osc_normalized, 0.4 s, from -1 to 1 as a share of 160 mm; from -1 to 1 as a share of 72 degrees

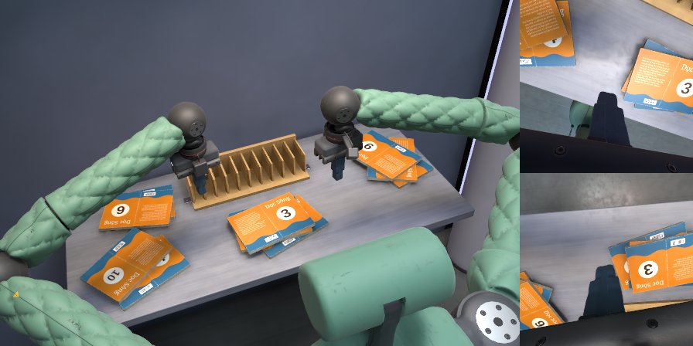R 570 -172 227, 0 0 -100, -15 99 0, 0. L 657 165 228, 0 0 -100, 15 -99 0, 0. Base. Camera -277 253 1067, 73 -19 -66, -32 -95 -8

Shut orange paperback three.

[-0.021, 0.539, -0.429, 0.000, 0.023, 0.000, 1.00, 0.205, -0.291, -0.243, 0.000, -0.013, 0.000, 0.98, 0.000, 0.000, 0.000]
